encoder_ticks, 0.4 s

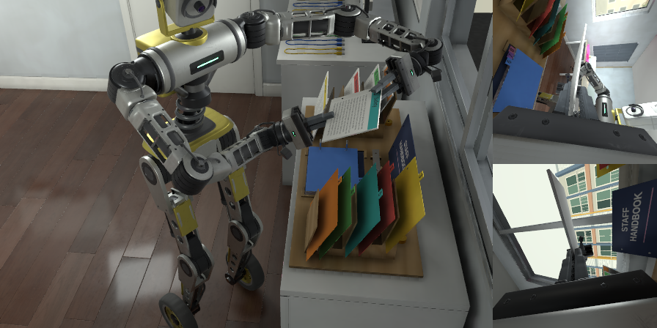R joints 60 4 -105 99 -63 -70 19, 408 177 1089, 70 59 40, 34 22 -92, 3. L joints 87 61 -90 62 -17 96 -23, 473 292 1142, -12 -95 -28, -34 -22 91, 17. Torso joints 468. Base. Camera 1175 -778 1894, -60 51 -62, 67 74 -5
2730,2094,851,3177,1330,1255,2265,3,3040,2744,1023,2752,1860,3135,1792,17,468,0,0,2048

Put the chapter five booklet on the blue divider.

2726,2111,824,3205,1334,1241,2256,0,3054,2744,1024,2704,1849,3182,1784,17,468,0,0,2048
